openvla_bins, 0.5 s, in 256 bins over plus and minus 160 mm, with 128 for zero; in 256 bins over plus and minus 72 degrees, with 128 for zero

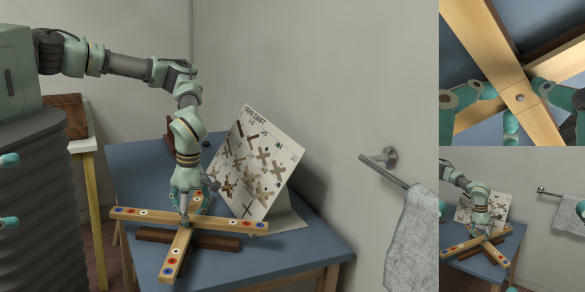R -330 43 633, 79 -17 59, 53 67 -51, 142, tips 0 -82 147, 71 41 147, -71 41 147. L -81 182 1089, -3 93 36, -15 35 -92, 36, tips 0 31 147, 20 -13 145, -20 -13 145. Base. Camera 1477, 2 -91 -42

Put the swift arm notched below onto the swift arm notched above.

128 128 128 128 128 128 255 128 128 128 128 128 128 128 128 128 128 122 125 128 128 128 37 128 128 128 128 128 128 127 128 129 128 128 128
